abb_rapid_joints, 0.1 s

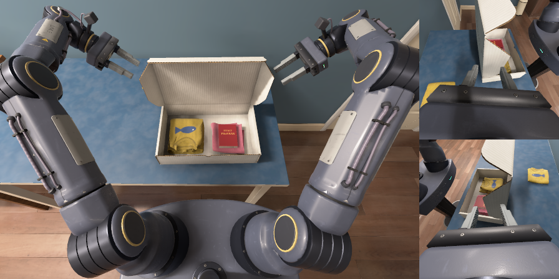R joints 10 47 -16 53 38 106 -123, 546 -237 280, -21 79 -57, 97 25 -1, 50. L joints 19 52 2 41 -151 -106 66, 575 259 280, -16 -80 -58, -98 20 0, 50. Torso joints 521. Base. Head 0 60. Camera 40 0 737, 49 0 -87, 0 -100 0
T_ROB_R: MoveAbsJ [9.7,47.2,-15.7,52.6,37.8,106.0,-122.6], vmax, fine, tool0;
T_ROB_R: g_MoveTo 49.9;
T_ROB_L: MoveAbsJ [18.8,51.8,1.5,41.4,-151.2,-106.0,66.1], vmax, fine, tool0;
T_ROB_L: g_MoveTo 50.1;
Set_torso [520.9];
Set_base [0.0,0.0,0.0];
Set_head [0.0,60.2];

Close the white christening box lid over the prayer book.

T_ROB_R: MoveAbsJ [9.8,47.6,-15.4,52.0,38.3,105.9,-122.6], vmax, fine, tool0;
T_ROB_R: g_MoveTo 61.9;
T_ROB_L: MoveAbsJ [18.7,51.2,1.6,42.5,-151.2,-105.3,65.6], vmax, fine, tool0;
T_ROB_L: g_MoveTo 62.1;
Set_base [0.0,-0.1,0.0];
